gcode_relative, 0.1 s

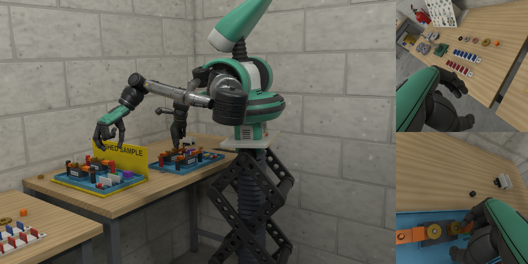R 348 -46 91, -6 8 -99, 60 -79 -10, 23, tips 15 21 124, 14 74 126, 6 44 74, -10 40 66, -21 39 60. L 313 500 223, 0 0 -100, -71 -71 0, 36, tips 15 -21 125, 23 -72 126, 7 -72 126, -10 -40 66, -22 -39 59. Base. Camera -406 1478 502, 38 -90 -20, -92 -38 -3

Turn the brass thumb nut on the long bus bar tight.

T1 G91 G1 X-0.1 Y-1.5 Z0.4 A-0.1 B0.1 C12.2 S21.8
T2 G91 G1 X0.0 Y0.0 Z0.0 A0.0 B0.0 C0.0 S35.9
